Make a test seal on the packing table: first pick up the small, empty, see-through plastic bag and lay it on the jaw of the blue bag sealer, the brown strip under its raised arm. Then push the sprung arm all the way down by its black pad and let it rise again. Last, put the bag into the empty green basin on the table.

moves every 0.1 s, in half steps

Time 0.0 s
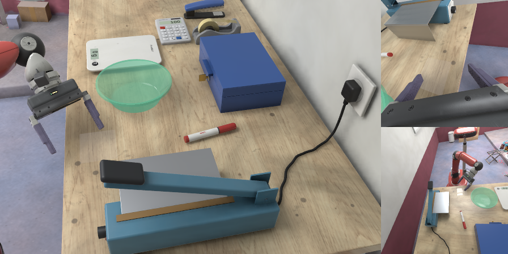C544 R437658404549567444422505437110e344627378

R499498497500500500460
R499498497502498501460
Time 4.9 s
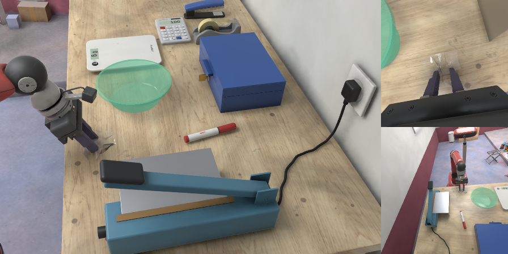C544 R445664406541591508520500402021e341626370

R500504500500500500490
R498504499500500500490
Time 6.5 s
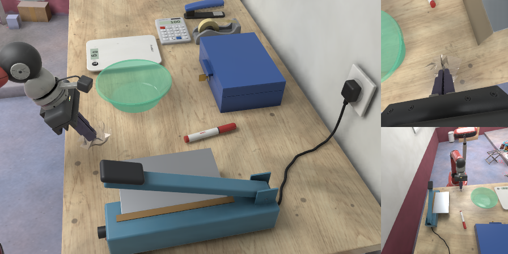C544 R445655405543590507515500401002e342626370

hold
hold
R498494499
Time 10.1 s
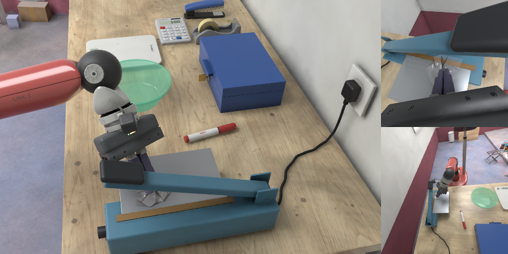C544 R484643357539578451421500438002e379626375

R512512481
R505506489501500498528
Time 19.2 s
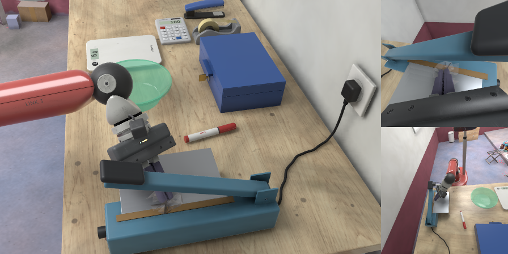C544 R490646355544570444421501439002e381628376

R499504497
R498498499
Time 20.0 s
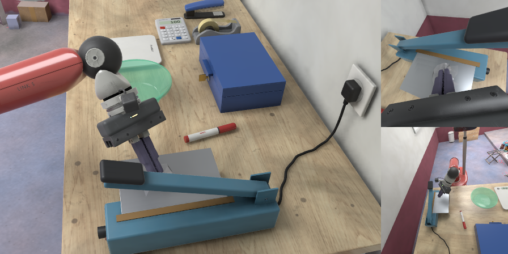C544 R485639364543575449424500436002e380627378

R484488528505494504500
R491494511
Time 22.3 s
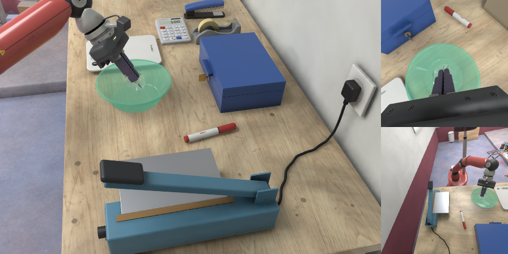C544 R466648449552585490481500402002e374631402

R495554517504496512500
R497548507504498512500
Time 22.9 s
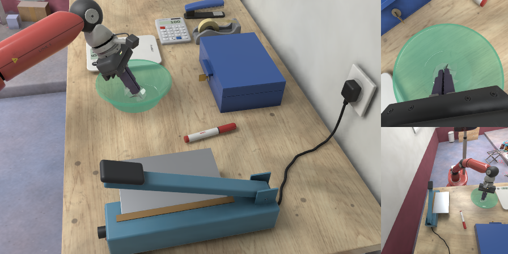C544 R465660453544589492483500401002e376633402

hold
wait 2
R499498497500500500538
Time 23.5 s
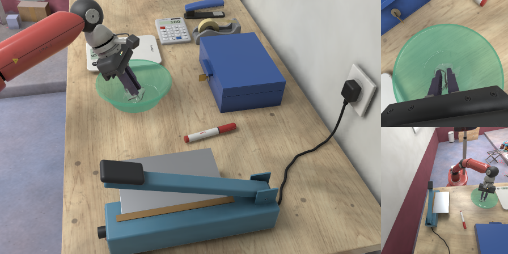C544 R465660453544589492483500401020e376633402

hold
hold
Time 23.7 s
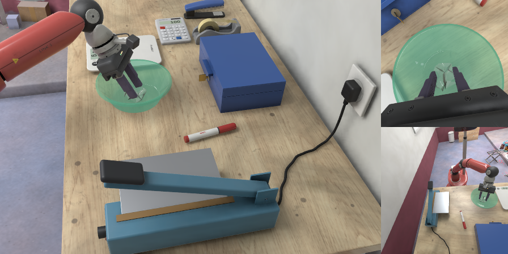C544 R465660453544589492483500401040e376633402

hold
R497492497501500498500
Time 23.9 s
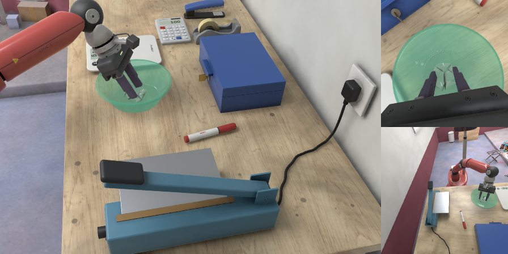C544 R465660453544589492483500401040e376633402

R495482496500500496500
R492462494499500493500
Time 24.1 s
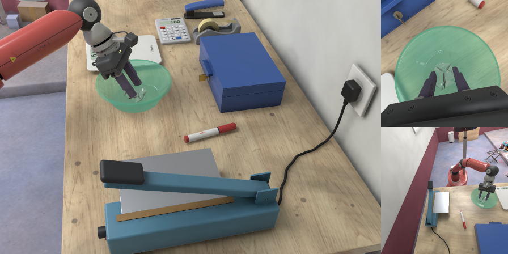C544 R465658452546589492483500401040e375632402

R488442493498500490500
R480428485500500489500
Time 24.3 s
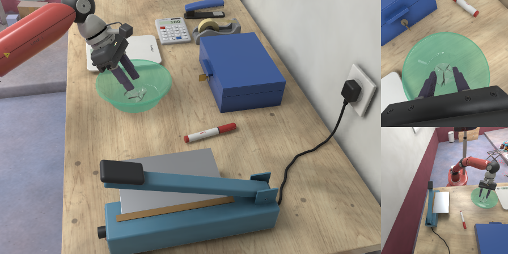C544 R464651452549587491483500401040e374632402

R472422480499500491500
R459426472499500497500
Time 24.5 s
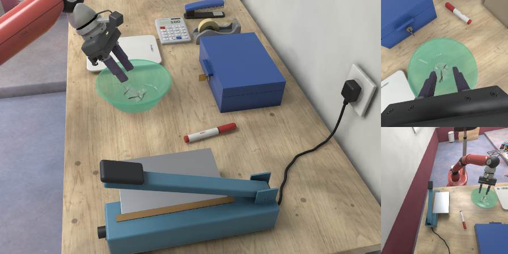C544 R460642449551585491483500401040e371629401

R452434469501500503500
R457448469500500504500
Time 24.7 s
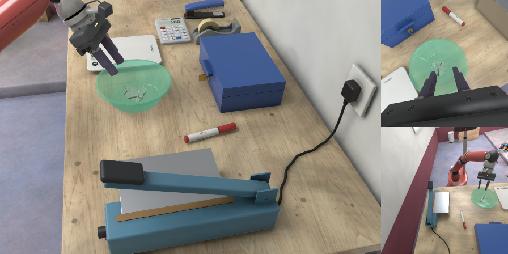C544 R455636446550586492483500401040e369627400

R467464475500500504500
R481480488
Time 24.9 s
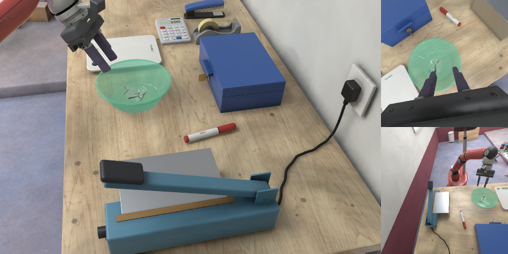C544 R452633444549587491483500401040e367625398

R492490492
R497498497
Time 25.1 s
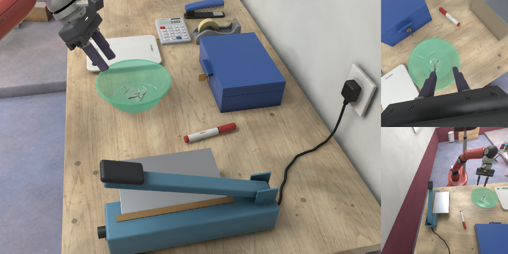C544 R452632444549587491483500401040e367625398

hold
hold
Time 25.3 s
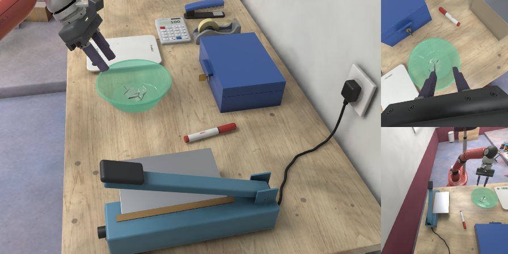C544 R452632444549587491483500401040e367625398

hold
hold
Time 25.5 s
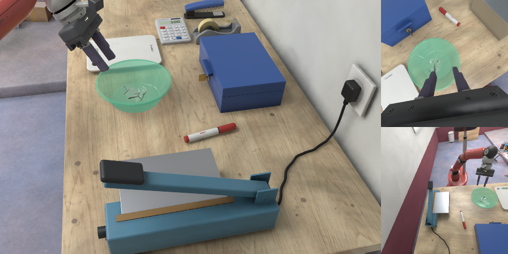C544 R452632444549587491483500401040e367625398

hold
hold
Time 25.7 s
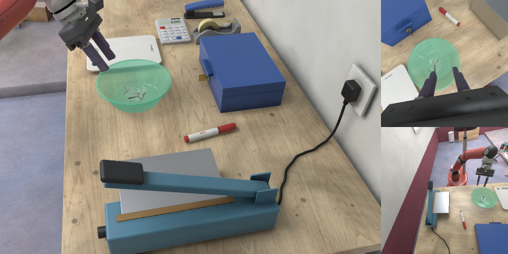C544 R452632444549587491483500401040e367625398

hold
hold
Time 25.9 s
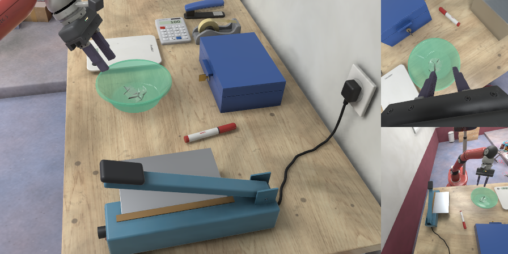C544 R452632444549587491483500401040e367625398

done
